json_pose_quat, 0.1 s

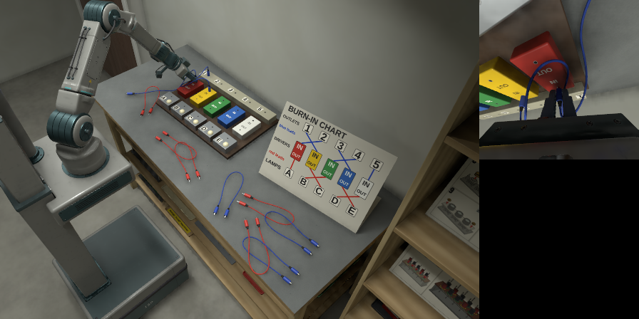R 678 177 73, 57 -18 -80, 31 95 1, 11. Base. Camera -138 -1042 1164, 44 49 -75, 74 -67 -1
{"arm": {"position": [0.678, 0.177, 0.073], "rotation": [0.312, 0.148, 0.937, -0.046], "gripper": 0.011}, "base": [0.000, 0.000, 0.000]}

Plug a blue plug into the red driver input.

{"arm": {"position": [0.678, 0.178, 0.071], "rotation": [0.310, 0.148, 0.938, -0.045], "gripper": 0.000}}
